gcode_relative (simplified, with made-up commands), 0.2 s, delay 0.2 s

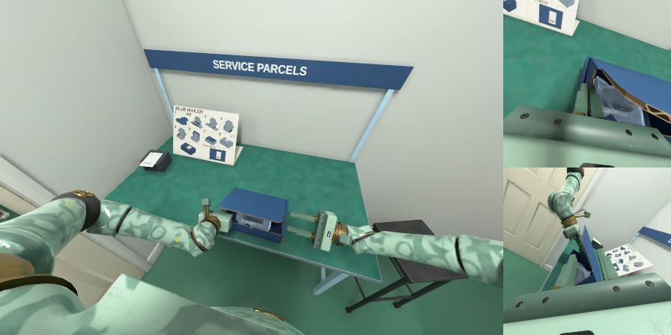R 395 -32 206, 0 100 -1, 65 0 76, 38. L 433 225 115, 86 1 -51, 4 -100 4, 2. Base. Head 16 45. Camera 107 22 713, 68 20 -70, 28 -96 0

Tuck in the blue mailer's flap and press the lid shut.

T1 G91 G1 X2.3 Y17.2 Z-1.2 A0.2 B-0.5 C-0.5 S38.3
T2 G91 G1 X0.7 Y-0.1 Z-0.6 A0.0 B-0.3 C0.2 S0.0
